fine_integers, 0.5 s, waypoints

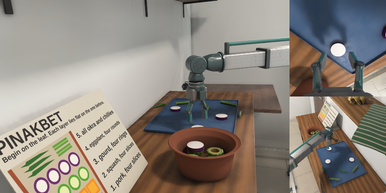R 513 -620 62, 0 0 -100, -79 62 0, 64. Base. Camera 1489 -303 447, -84 -48 -26, -48 87 -8
51272,-61958,6165,-13760,28220,6,6392,0,0,0

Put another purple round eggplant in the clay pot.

51172,-61956,1927,-13720,28234,6,6974,-8,-2,1
